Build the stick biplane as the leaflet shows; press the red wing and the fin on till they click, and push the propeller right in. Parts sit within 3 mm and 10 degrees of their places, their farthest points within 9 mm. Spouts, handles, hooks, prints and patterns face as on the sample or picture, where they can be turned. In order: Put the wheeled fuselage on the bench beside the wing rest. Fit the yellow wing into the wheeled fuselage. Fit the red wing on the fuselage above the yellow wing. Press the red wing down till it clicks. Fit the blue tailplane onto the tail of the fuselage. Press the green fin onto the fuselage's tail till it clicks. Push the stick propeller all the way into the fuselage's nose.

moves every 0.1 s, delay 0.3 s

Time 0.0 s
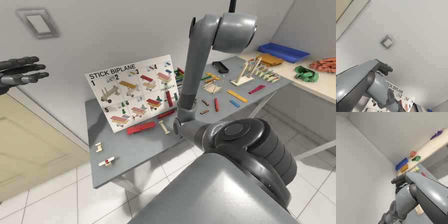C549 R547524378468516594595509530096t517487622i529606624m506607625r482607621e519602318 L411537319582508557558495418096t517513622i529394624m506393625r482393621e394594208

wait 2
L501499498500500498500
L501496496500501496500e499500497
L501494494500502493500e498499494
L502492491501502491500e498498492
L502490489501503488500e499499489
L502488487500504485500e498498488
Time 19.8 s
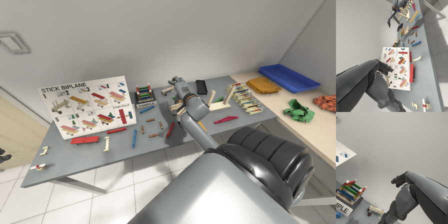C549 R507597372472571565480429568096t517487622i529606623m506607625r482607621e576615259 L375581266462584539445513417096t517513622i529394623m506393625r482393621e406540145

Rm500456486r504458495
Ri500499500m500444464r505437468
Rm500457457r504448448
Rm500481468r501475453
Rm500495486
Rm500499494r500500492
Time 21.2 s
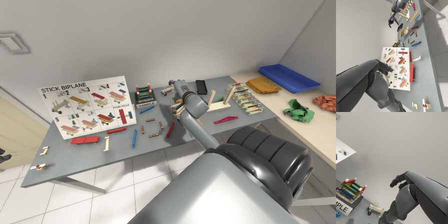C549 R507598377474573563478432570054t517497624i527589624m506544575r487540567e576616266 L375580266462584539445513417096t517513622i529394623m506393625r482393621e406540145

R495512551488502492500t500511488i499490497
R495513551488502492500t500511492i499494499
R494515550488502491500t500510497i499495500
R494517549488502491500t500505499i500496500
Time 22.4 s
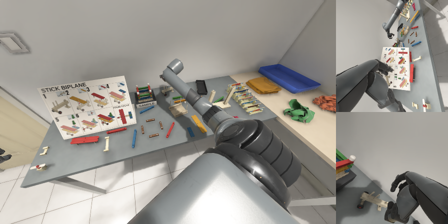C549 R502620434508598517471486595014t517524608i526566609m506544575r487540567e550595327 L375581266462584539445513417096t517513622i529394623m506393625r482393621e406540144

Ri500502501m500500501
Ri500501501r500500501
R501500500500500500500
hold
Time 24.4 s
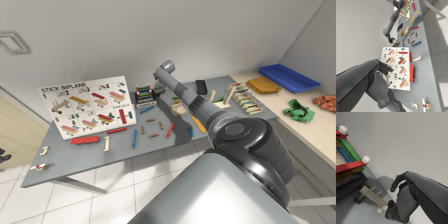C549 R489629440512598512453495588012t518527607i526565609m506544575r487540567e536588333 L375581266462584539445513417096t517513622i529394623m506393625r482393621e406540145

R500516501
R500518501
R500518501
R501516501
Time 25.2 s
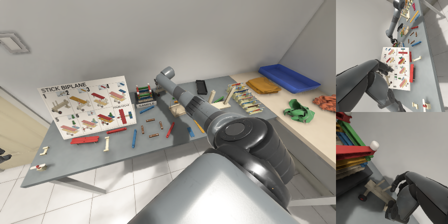C549 R489640441512598512453495588012t518527607i526565609m506544575r487540567e533588333 L375581266462584539445513417096t517513622i529394623m506393625r482393621e406540144

hold
hold
hold
Rt500505500i500495500
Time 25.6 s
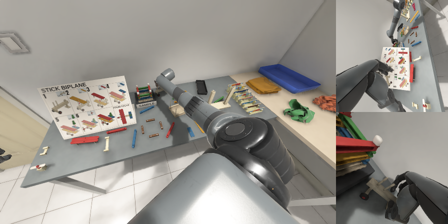C549 R490643441512598512453495588012t518527607i526565609m506544575r487540567e532588332 L375581266462584539445513417096t517513622i529394623m506393625r482393621e406540145

hold
Ri500495500
Ri500495500
Rt500497500i500499500
Rt500501499i500497498m500500498r500500499
Rt501506497i500494496m500500497r500500497
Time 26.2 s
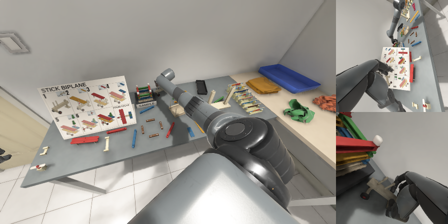C549 R490643441512598512453495588006t517531608i525561609m506544575r487540567e532588332 L375581266462584539445513417096t517513622i529394623m506393625r482393621e406540145

Rt501509496i499491495
Rm500500497r500500497
Rt501509497i499490496m500500497r500500497
Rm500500497r500500497
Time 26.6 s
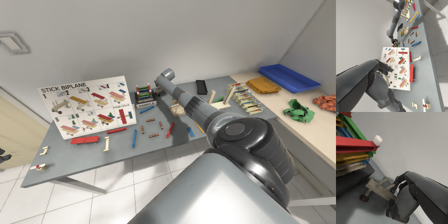C549 R490643441512598512453495588004t517531607i525559608m506544574r487540566e532588332 L375581266462584539445513417096t517513622i529394623m506393625r482393621e406540145

Rt502510496i499490495m500500497r500500497
R500500500m500500497r500500497
R500499500
R500498500m500500497r500501497
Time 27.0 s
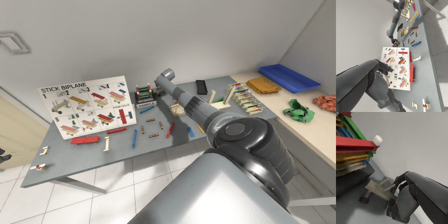C549 R490642441512598512453495588003t517531607i525558609m506544570r487540562e532588332 L375581266462584539445513417096t517513622i529394623m506393625r482393621e406540145

R500494500
R500488500499499500500
R502480497498498500500m500501498r500501499
R504472494497497500500
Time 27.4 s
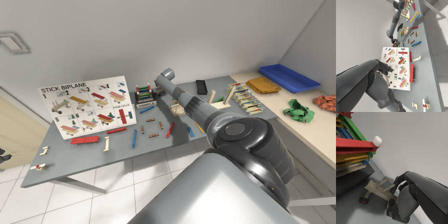C549 R489642441512598512453495588003t517531607i525558609m506544567r487540559e532588332 L375581266462584539445513417096t517513622i529394623m506393625r482393621e406540145

R508466488495495499500
R510462481493493499500e525496502
R511462473493491499500
R511464465493490499500
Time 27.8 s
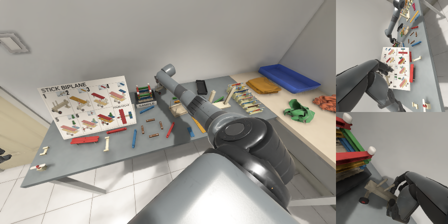C549 R490634439512599510451497587004t517531607i525558609m506545564r487542557e535588333 L375581266462584539445513417096t517513622i529394623m506393625r482393621e406540144

R508468460493488500500
R503472456493487501500
R498477454494487501500
R492481452496487501500
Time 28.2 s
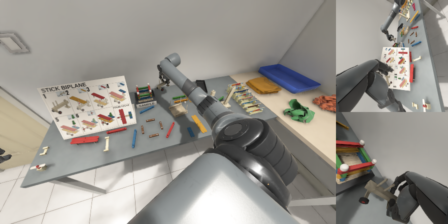C549 R494620430513599504442505581004t517531607i525558609m506545564r487542557e547588332 L375581266462584539445513417096t517513622i529394623m506393625r482393621e406540144

R487485452497486502500
R482488451497485502500
R478493452497485502500
R474496453498485502500
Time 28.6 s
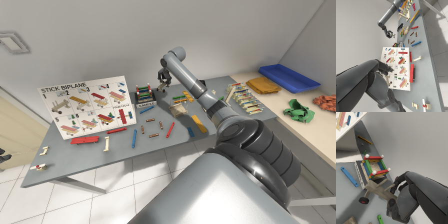C549 R494608408512599499426509567004t517531607i525558609m506545564r487542557e557591328 L375580266462584539445513417096t517513622i529394623m506393625r482393621e406540145

R471499455499484503500
R469502456500484503500
R467505457500484503500
R466506458501484503500
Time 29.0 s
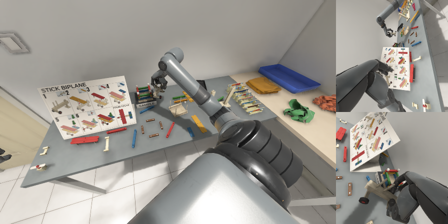C549 R485604388509600499413509549004t517531607i525558609m506545564r487542557e560596324 L375580266462584539445513417096t517513622i529394623m506393625r482393621e406540145

R465507460501484503500
R465509461501485503500
R464511462502485503500
R464513462502485503500
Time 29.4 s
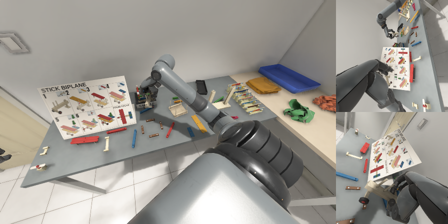C549 R472606369505600503404504527004t517531607i525558609m506545564r487542557e558600321 L375580266462584539445513417096t517513622i529394623m506393625r482393621e406540145

R464515463502486503500
R465517464503486503500
R465519466503486504500
R466522466502487504500
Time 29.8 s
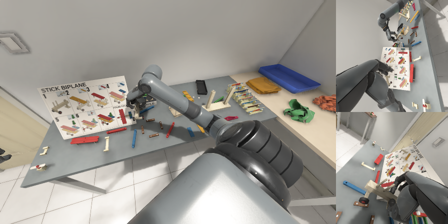C549 R456610353500600506400500504004t517531607i525558609m506545564r487542557e553603319 L375581266462584539445513417096t517513622i529394623m506393625r482393621e406540145

R470526468502488503500
R473531470502489503500
R478533475502491503500
R484533480502492502500
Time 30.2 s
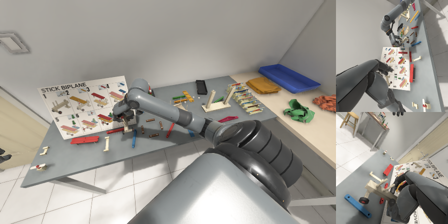C549 R441619338494599510401496484004t517531607i525558609m506545564r487542557e546606317 L375581266462584539445513417096t517513622i529394623m506393625r482393621e406540145

R490528487501494502500
R496520493501496502500e500506491
R499512497
R500505499500499500500
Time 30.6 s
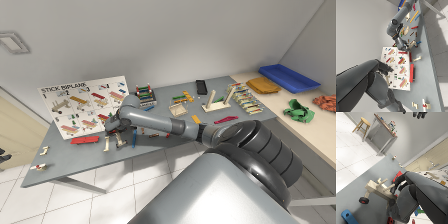C549 R431633326489599512405494469004t517531607i525558609m506545564r487542557e542610313 L375581266462584539445513417096t517513622i529394623m506393625r482393621e406540145

hold
hold
hold
R500502500
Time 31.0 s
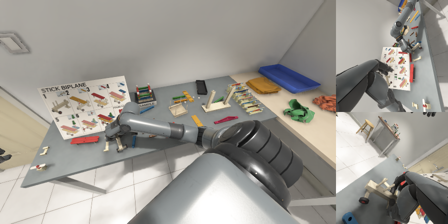C549 R429639324488598512406492466004t517531607i525558609m506545564r487542557e542612311 L375581266462584539445513417096t517513622i529394623m506393625r482393621e406540145

R500504500499500501500
R500507500
R501508500498501500500
R501508500
R500506500
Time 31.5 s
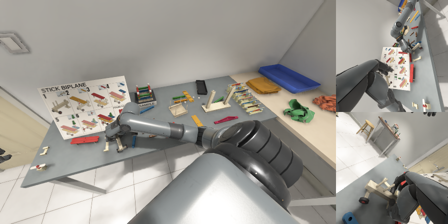C549 R429639324487598512406492465004t517531607i525558609m506545564r487542557e542612310 L375581266462584539445513417096t517513622i529394623m506393625r482393621e406540145

R499504500
R500503500
hold
hold
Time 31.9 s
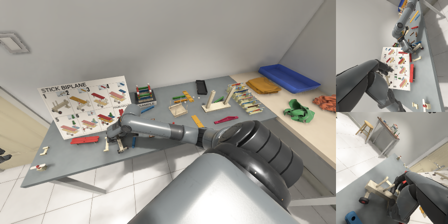C549 R430643324487599510406491466004t517531607i525558609m506545564r487542557e543612310 L375581266462584539445513417096t517513622i529394623m506393625r482393621e406540145

Rt502505498i500495497
Rt500500501i500499500
Rt500499500i500501500
Rt500498500i500502500
Rt500498500i500502500
Rt500497500i500503500
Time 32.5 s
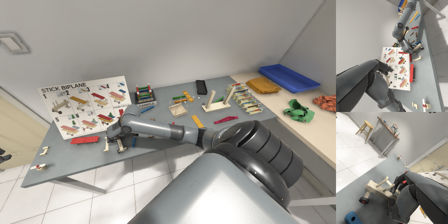C549 R429643324487599510406491466005t517531607i525558609m506545564r487542557e543612310 L375581266462584539445513417096t517513622i529394623m506393625r482393621e406540145

Rt500492500i501510500m500499504r500499504
Rt501491499i501513500m500500506r500499505
Rt501493500m500500506r500499505
Rm500500506r500499506
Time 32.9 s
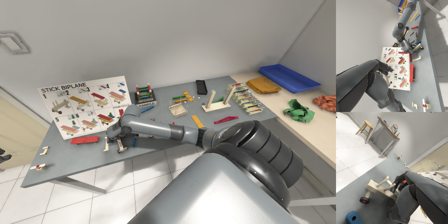C549 R430644324487599510406491466009t516528607i525561609m506545564r487542557e543612309 L375581266462584539445513417096t517513622i529394623m506393625r482393621e406540145

Rt500499501m500499505
hold
Rm500500502r500500502
R500499500
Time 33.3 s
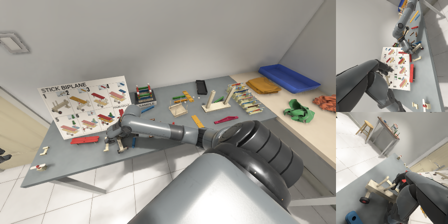C549 R430644324487599510406491466023t517519607i526573609m506544572r487540564e543612309 L375581266462584539445513417096t517513622i529394623m506393625r482393621e406540145

R500497500
R500494500
R501488500
R503481500
R508475501
